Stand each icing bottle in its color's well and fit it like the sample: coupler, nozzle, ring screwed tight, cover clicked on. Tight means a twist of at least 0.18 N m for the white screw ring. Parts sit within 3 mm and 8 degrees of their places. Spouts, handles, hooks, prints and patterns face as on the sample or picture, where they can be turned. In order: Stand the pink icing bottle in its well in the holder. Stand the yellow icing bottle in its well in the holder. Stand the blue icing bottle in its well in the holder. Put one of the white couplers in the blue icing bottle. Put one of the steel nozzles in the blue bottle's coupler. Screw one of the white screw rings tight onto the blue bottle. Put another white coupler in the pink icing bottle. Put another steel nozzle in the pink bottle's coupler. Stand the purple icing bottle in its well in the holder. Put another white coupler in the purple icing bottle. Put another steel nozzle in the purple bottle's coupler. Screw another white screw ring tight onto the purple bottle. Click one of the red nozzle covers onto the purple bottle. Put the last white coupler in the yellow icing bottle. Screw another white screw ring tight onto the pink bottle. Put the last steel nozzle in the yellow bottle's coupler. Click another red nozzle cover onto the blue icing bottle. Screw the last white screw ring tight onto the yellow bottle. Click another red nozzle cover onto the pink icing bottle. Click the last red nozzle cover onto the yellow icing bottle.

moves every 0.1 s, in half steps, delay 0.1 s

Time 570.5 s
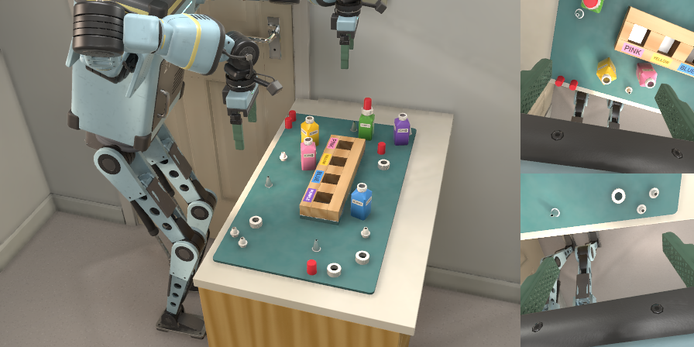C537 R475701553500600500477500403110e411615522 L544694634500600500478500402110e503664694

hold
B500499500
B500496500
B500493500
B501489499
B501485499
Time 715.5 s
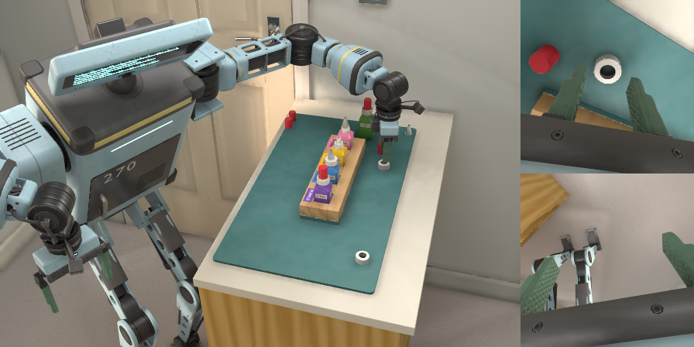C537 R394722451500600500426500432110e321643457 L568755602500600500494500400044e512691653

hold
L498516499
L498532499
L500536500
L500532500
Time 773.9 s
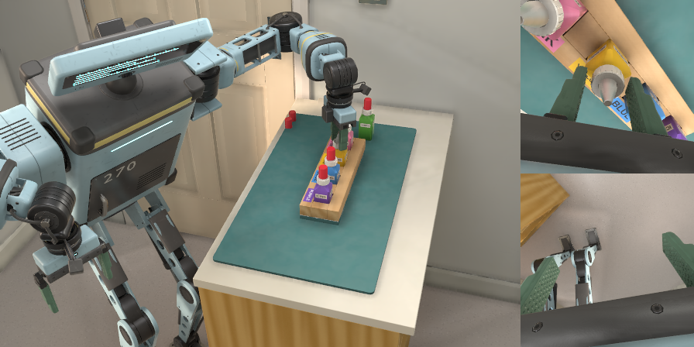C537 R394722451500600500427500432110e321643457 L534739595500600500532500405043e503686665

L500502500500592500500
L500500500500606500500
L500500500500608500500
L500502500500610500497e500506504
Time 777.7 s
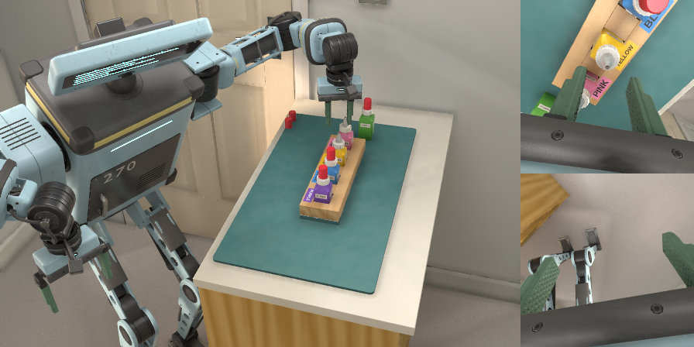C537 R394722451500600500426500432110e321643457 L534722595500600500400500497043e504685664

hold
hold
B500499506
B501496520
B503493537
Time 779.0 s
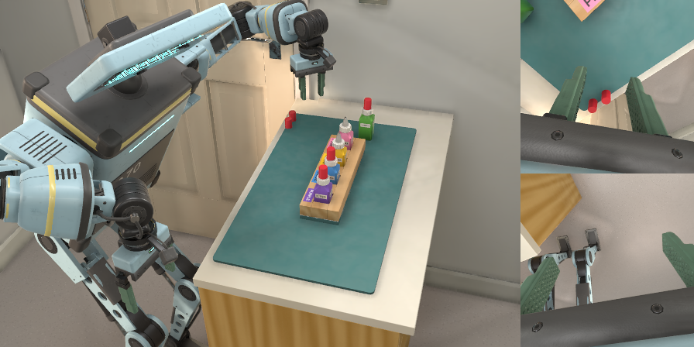C537 R431722452500600500452500412110e360643434 L517722633500600500406500465043e466685688

hold
hold
hold
hold
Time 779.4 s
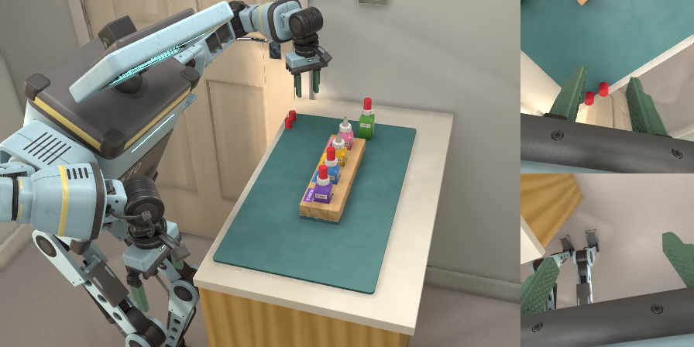C537 R434722452500600500455500411110e363643433 L515722636500600500407500463043e463685690

hold
L495508513
L490520531
L484532552500502500500
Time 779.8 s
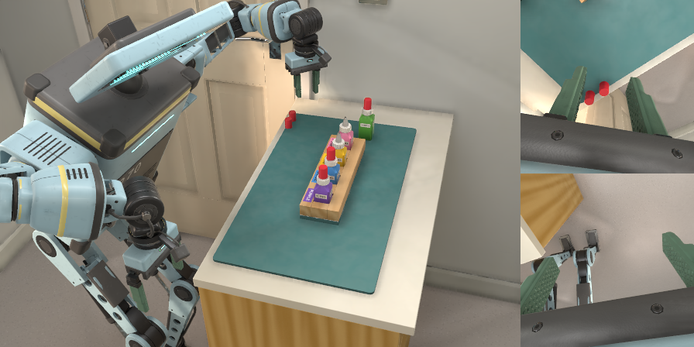C537 R434722452500600500455500411110e363643433 L515723638500600500407500463043e462685690

L481542566500502500492
L477546575
L475550580
L475552580e433484512
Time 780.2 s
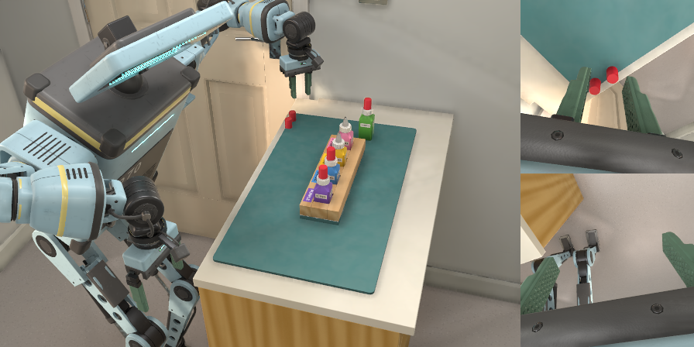C537 R434722452500600500455500411110e363643433 L510732653500600500407500464035e448681695

L477554575500502500500e445492509
L481560566e459496505
L483560554
L489552534
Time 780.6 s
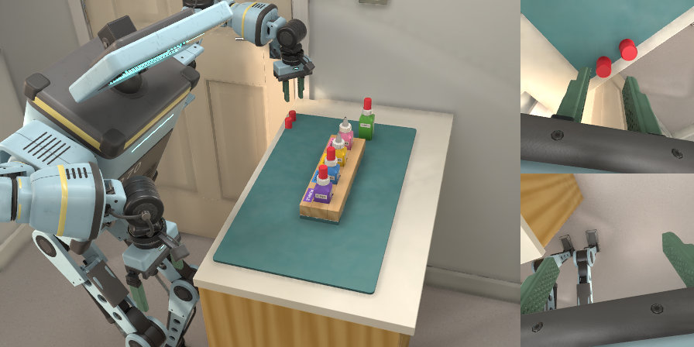C537 R434722452500600500455500411110e363643433 L505745668500600500406500465035e436678697

L494536515
L499520504
hold
hold
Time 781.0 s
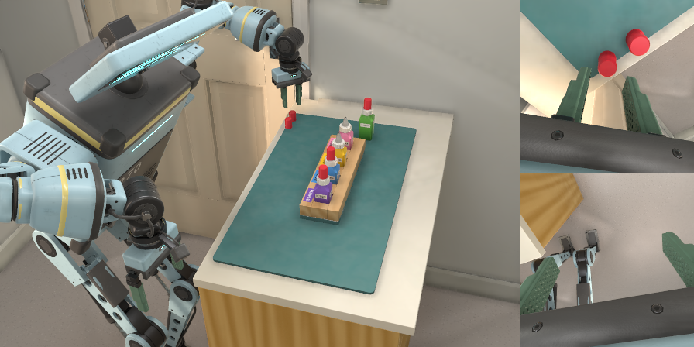C537 R434722452500600500455500411110e363643433 L504752671500600500406500465035e434678697

hold
L501516496
L502534494
L501544496
L502544501500502500500
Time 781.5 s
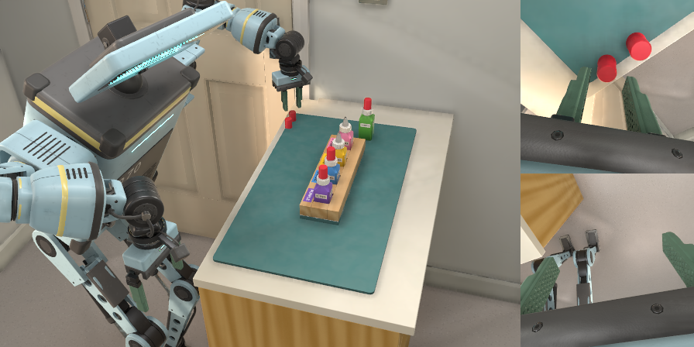C537 R434722452500600500455500411110e363643433 L504755671500600500406500465035e436678697

L500532500
L500518500
hold
hold
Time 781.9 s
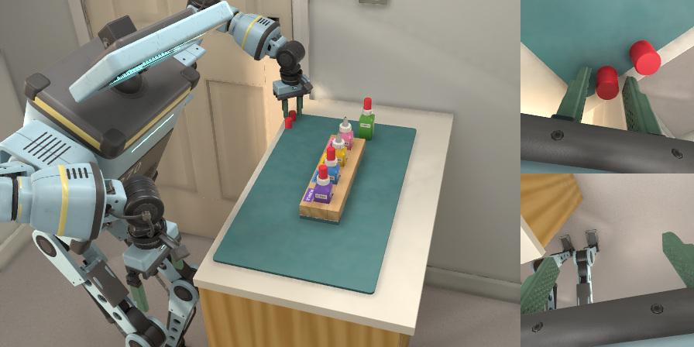C537 R434722452500600500455500411110e363643433 L505762671500600500406500465035e439678697

L500500500500500500484
hold
hold
hold
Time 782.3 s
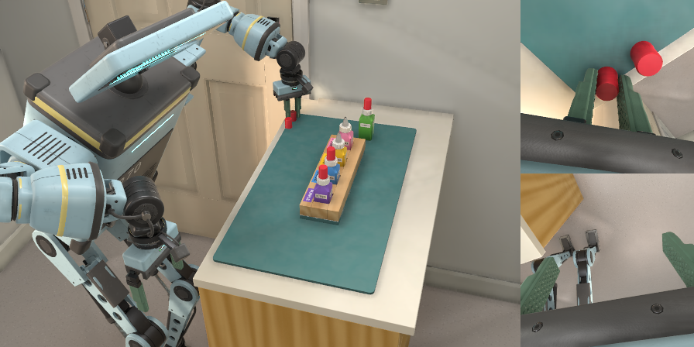C537 R434722452500600500455500411110e363643433 L505762671500600500406500465022e439678697

L500496500
L500482500e493504502
L501462498e484500502
L504438491e487498501
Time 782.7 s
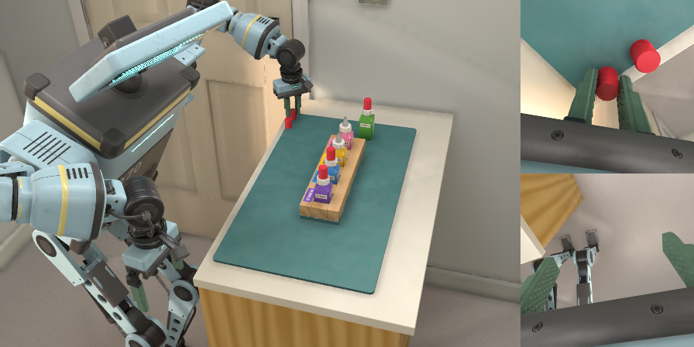C537 R434722452500600500455500411110e363643433 L505760671500600500406500465022e438679697

L509418482e496498500
L524414466e518502498
L535422449e543512495
L543434433
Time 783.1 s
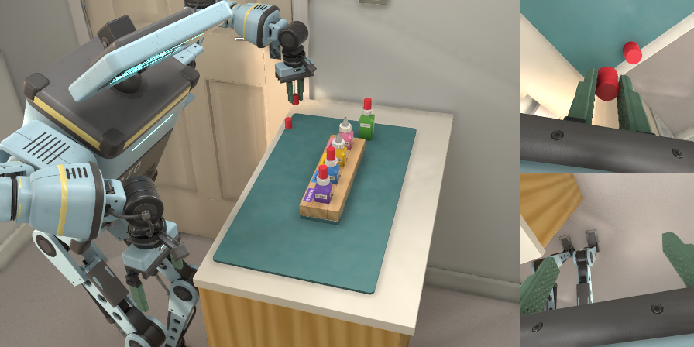C537 R434722452500600500455500411110e363642433 L508742665500600500406500465022e438678697

L549446425
L554458418
L554464416
L555466414
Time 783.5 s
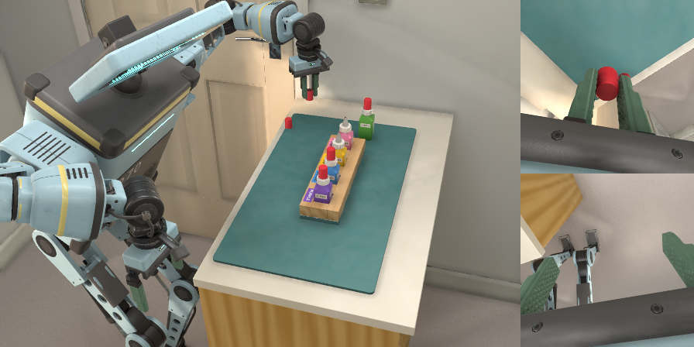C537 R434722452500600500455500411110e363643433 L519731649500600500406500465022e454683693

L555468414
L554470416
L554470416
L551474419
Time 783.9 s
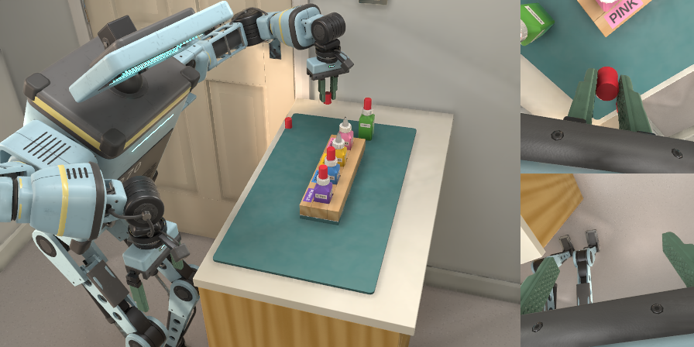C537 R434722452500600500455500411110e363643433 L531724630500600500406500465022e475689683

L548480426
L536490446
L523500464e527498470
L511504483
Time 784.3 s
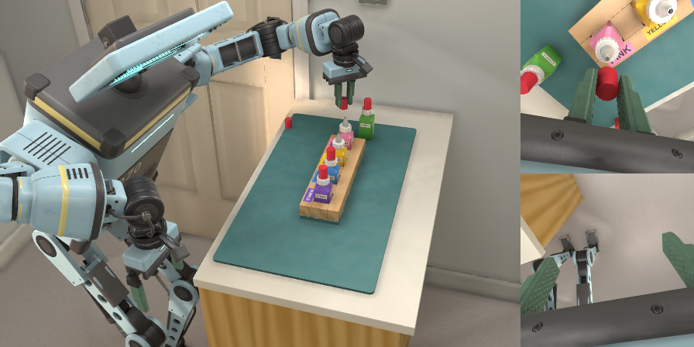C537 R434722452500600500455500411110e363643433 L540721616499600500406500465022e490692669

hold
hold
hold
L500512500500500500494
L500526500
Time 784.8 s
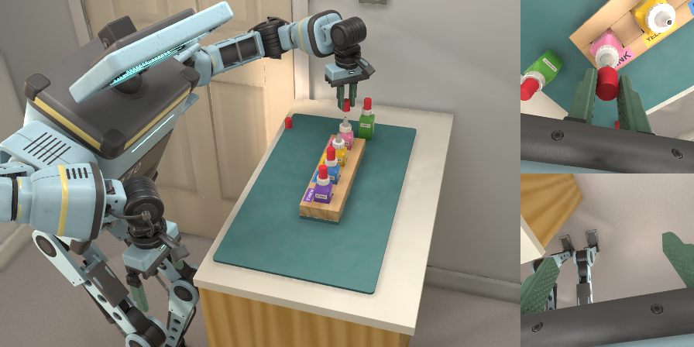C537 R434722452500600500455500411110e363643433 L541721615500600500406500465022e491691667

L500540500500500500494
L500544500
L498538499
L500526500
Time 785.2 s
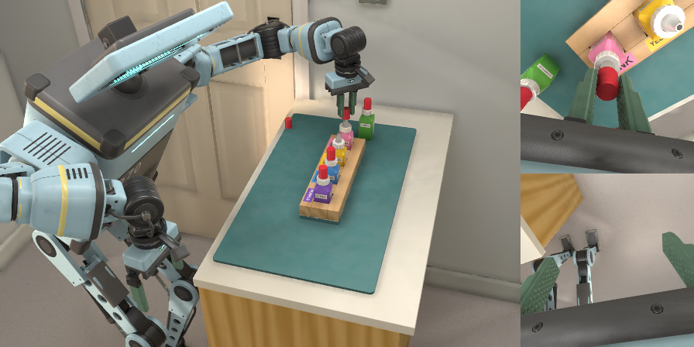C537 R434722452500600500455500411110e363643433 L541729615500600500406500465022e490693668

L500520500
L499516502
L499516502
L500518500
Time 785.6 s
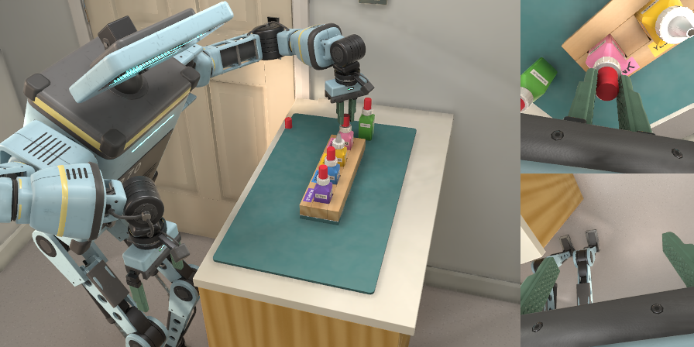C537 R434722452500600500455500411110e363643433 L541733615500600500406500465022e490695669

L500526500
L500530500
L500530500
hold
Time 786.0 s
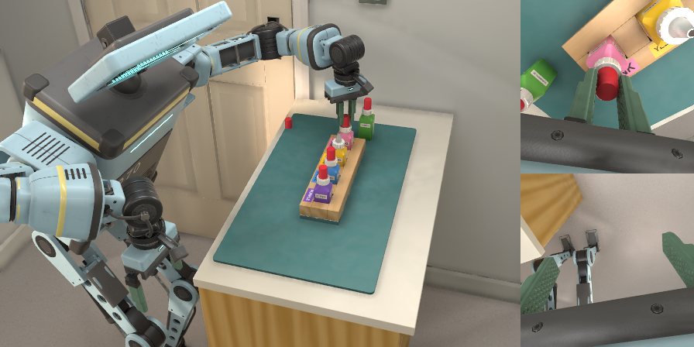C537 R433722452500600500455500411110e363643433 L541734614501600500406501465022e489695669

hold
L499516502
L499504502501500503511
L500502500
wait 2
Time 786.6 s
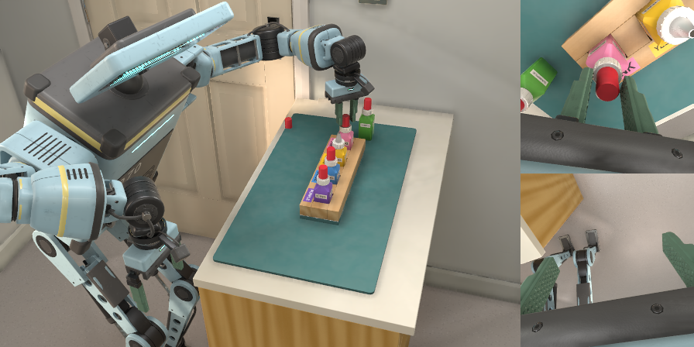C537 R434722452500600500455500411110e363643433 L541734615500600500406500465033e490695669

L500496500
L500484500
L499468502
L491450512
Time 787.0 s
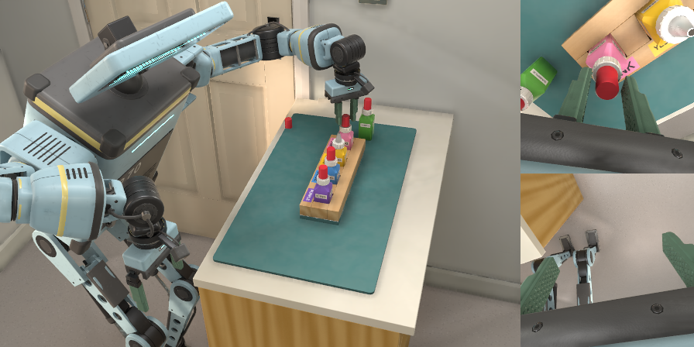C537 R434722452500600500455500411110e363643433 L541732615500600500406500465033e490695669

L480442522
L465458540
L453482555500498500500
L445506562500486500500
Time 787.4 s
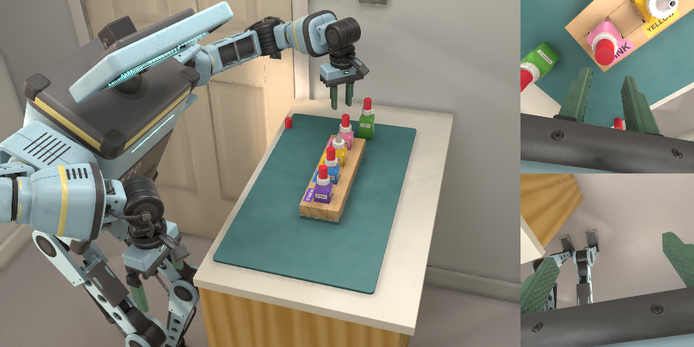C537 R434722452500600500455500411110e363643433 L537722619500600500406500465033e487692672

L445522562500474500500
L448534561500468500500
L449538559499466502500
L450538558499466502500
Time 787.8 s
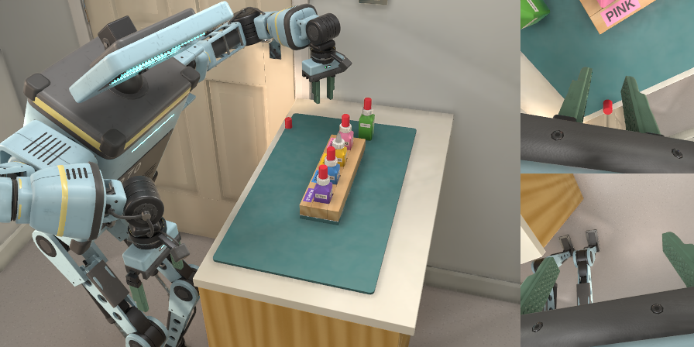C537 R434722452500600500455500411110e363643433 L525726633501600500413501450033e471688685

L450538558500466500503e422476536
L450538558500466500500e422476530
L450540558500468500500e421478525
L450544556500468500500e426478518
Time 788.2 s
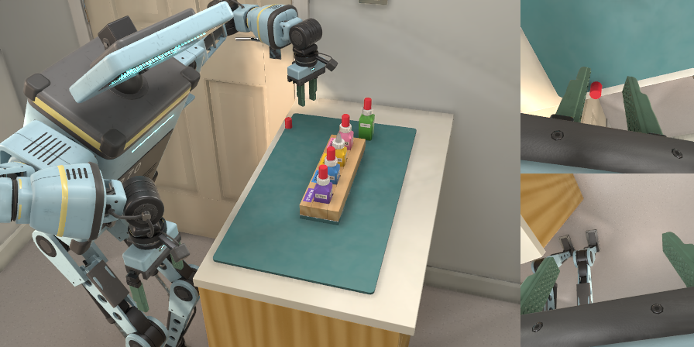C537 R434722452500600500455500411110e363643433 L514734646500600500429500430036e454682693

L454546553500466500500e432482514
L460550549499466502500e443484510
L467550541500466500500
L477542525500468500500
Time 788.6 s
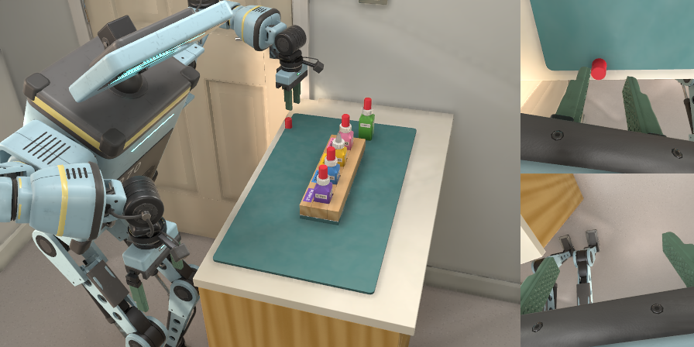C537 R434722452500600500455500411110e363643433 L504744657500600500449500414036e439678697

L489530511500470500500
L497518503500480500500
hold
L500500500
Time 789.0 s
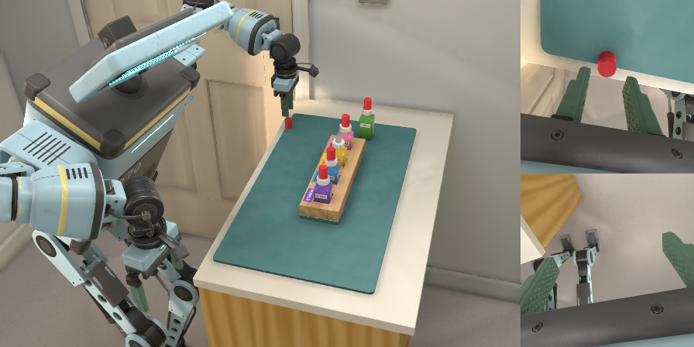C537 R434722452500600500455500411110e363643433 L501751661500600500468500405036e436676697

hold
L502502501
L504516501
L504532500
L503542499
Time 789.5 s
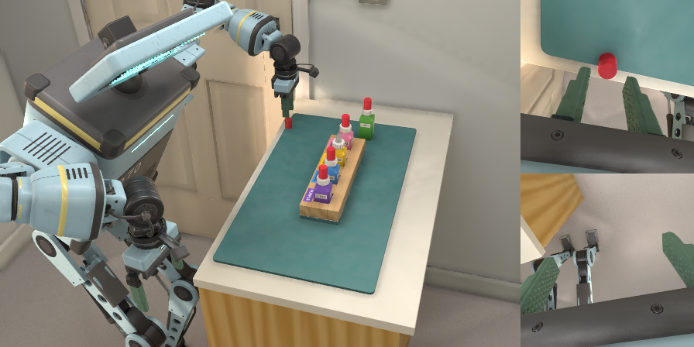C537 R434722452500600500455500411110e363643433 L501753661500600500468500405036e436677697

L500544500
L500532500
L500518500
hold
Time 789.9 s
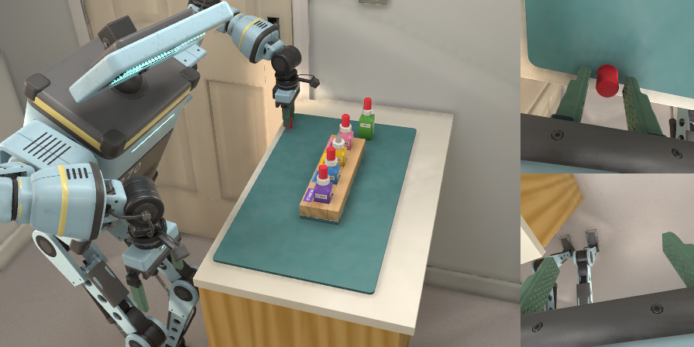C537 R434722452500600500455500411110e363643433 L501761661500600500468500405036e440677696

L500502500
L500500500500500500484
hold
L500500500
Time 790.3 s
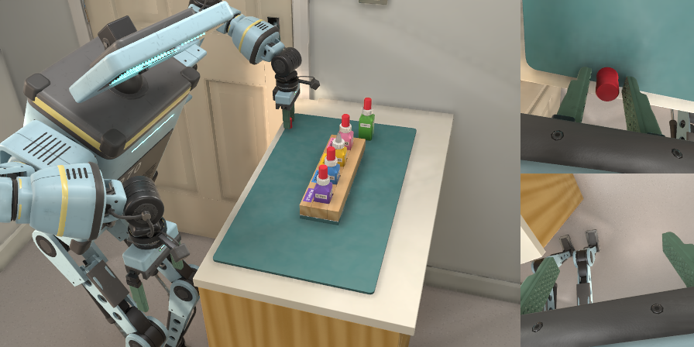C537 R434722452500600500455500411110e363643433 L501762661500600500468500405027e440677696

hold
L500498500
L501482496500500500497
L504464489e498506499
L515446472
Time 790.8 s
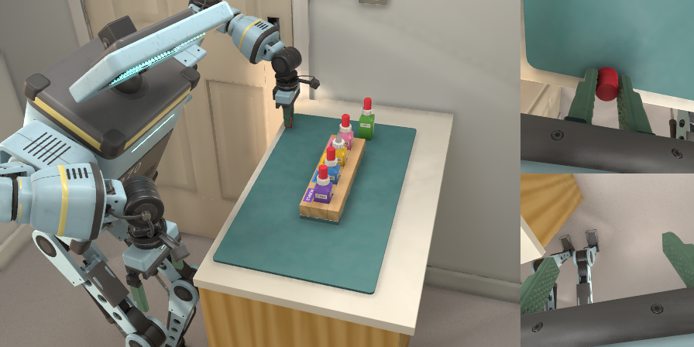C537 R434722452500600500455500411110e363643433 L501761660500600500468500405022e440677696

L526436450
L533436433
L539442423
L542448415
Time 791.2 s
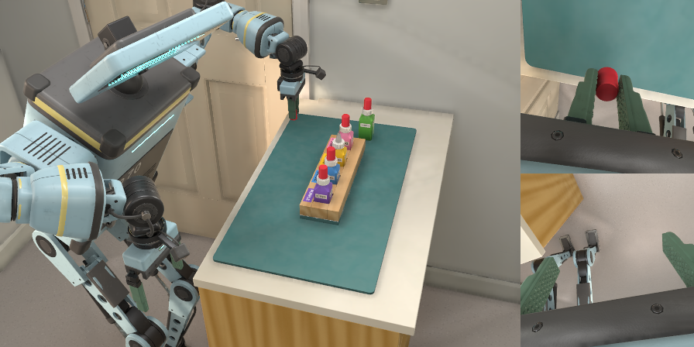C537 R434722452500600500455500411110e363643433 L506748651501600500468500405022e445680696

L542454414
L542456414
L542456414
L543456412
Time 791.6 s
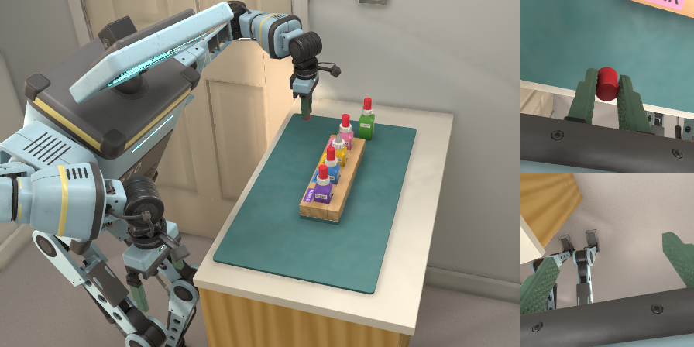C537 R434722452500600500455500411110e363643433 L516737632500600500468500405022e464686689

L542458414e589520436
L543458412
L544458414
L541464417
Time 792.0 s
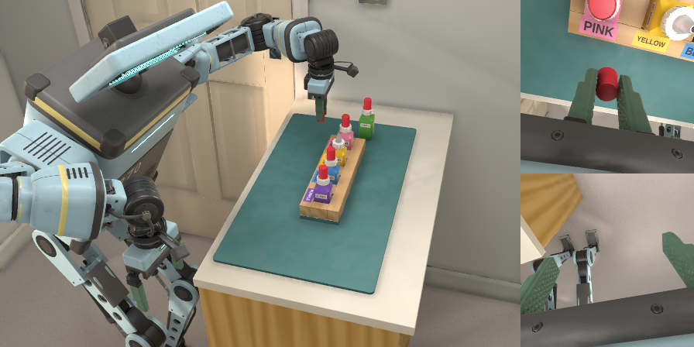C537 R434722452500600500455500411110e363643433 L525728613500600500468500405022e484691675

L536470424
L529482443
L519494462e522490466
L509502482e511488483
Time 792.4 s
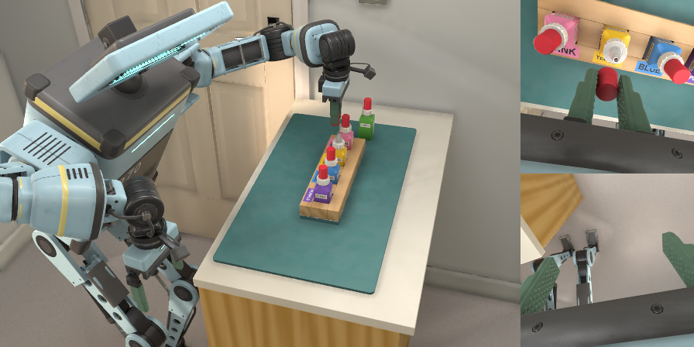C537 R434722452500600500455500411110e363643433 L533721597500600500468500405022e497692660

hold
hold
hold
L501512503500500500494
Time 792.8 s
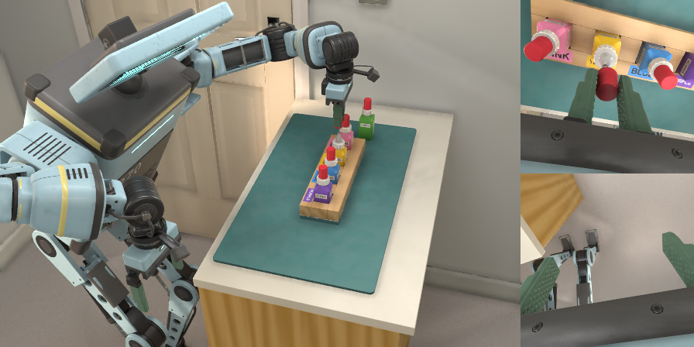C537 R434722452500600500455500411110e363643433 L534721595500600500468500405022e498691658

L503526503
L501538503
L500544500
L500538500
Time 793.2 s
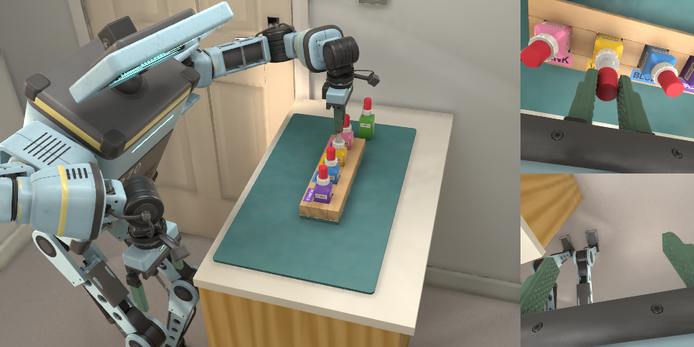C537 R434722452500600500455500411110e363643433 L535726595500600500468500405022e497692659

L500528500
L500520500
L500516500
L500514500
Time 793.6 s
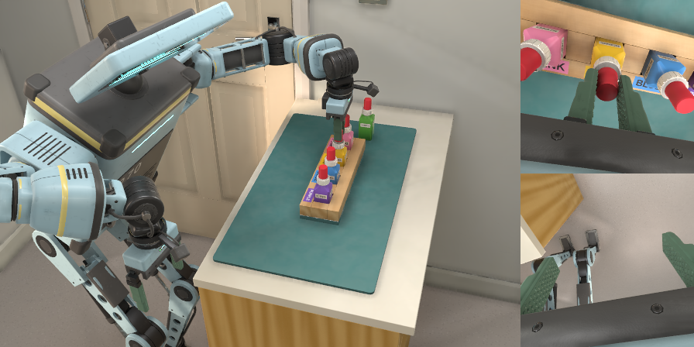C537 R434722452500600500455500411110e363643433 L535733595500600500468500405022e497695660

L500520500
L500526500
L500532500
hold
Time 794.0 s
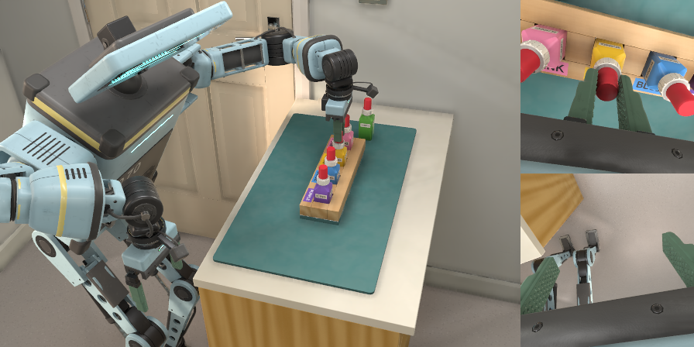C537 R433722452500600500455500411110e363643433 L535733595501600500468500405022e497695660

hold
hold
L500516500
L500504500501500503511
L500502500
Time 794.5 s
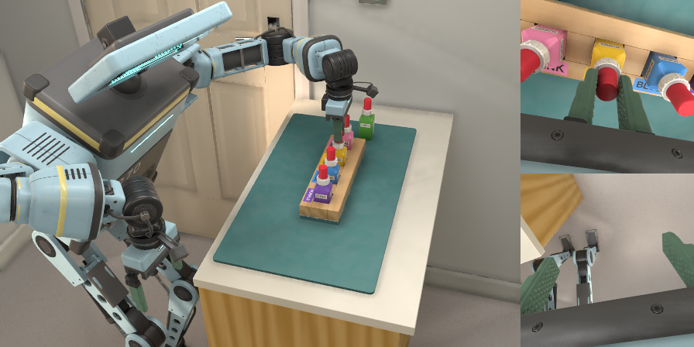C537 R433722452500600500455500411110e363643433 L535733595501600500468500405022e497695660

hold
hold
L500494500
L500482500
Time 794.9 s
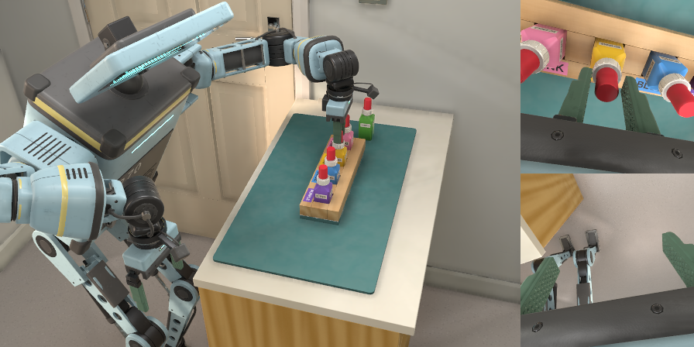C537 R434722452500600500455500411110e363643433 L534734595500600500468500405033e497695660

L499464502
L493442508
L483428515e498470506
L468426533
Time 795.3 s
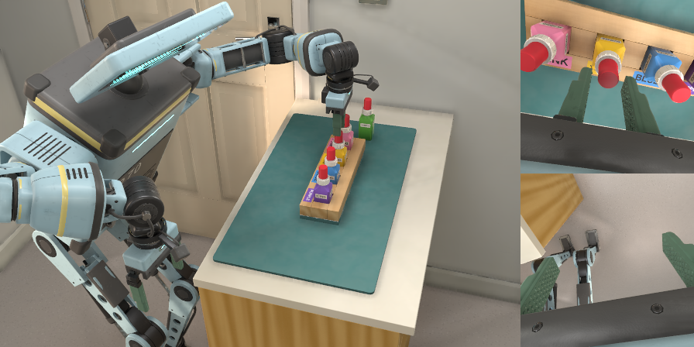C537 R434722452500600500455500411110e363643433 L534726596500600500468500405033e497693659

L453438548
L446460556
L447478554500500500540
L457490543502500501540
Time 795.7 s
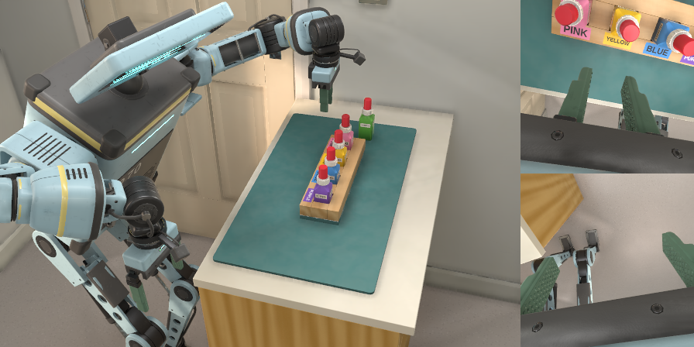C537 R434722452500600500455500411110e363643433 L525713605500600500468500405033e492688667

L471496530502500501539
L485500516
hold
hold
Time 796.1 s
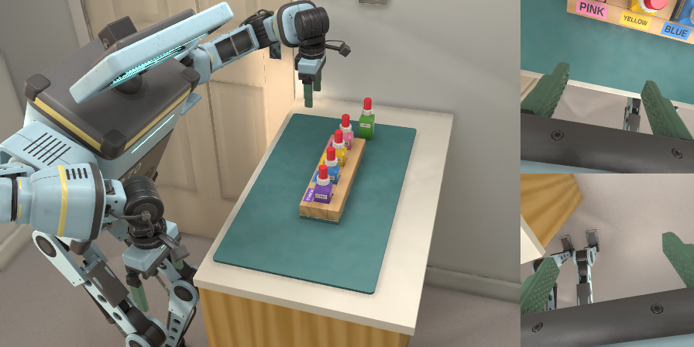C537 R434722452500600500455500411110e363643433 L518712612501600500468501405080e485688674

hold
hold
hold
hold
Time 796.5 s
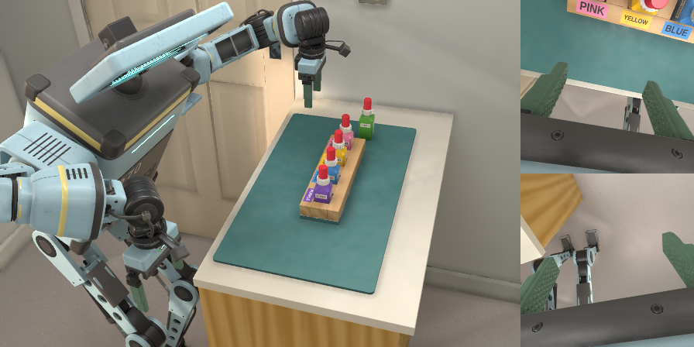C537 R434722452500600500455500411110e363643433 L518712612500600501468501405080e485688674

hold
hold
hold
hold
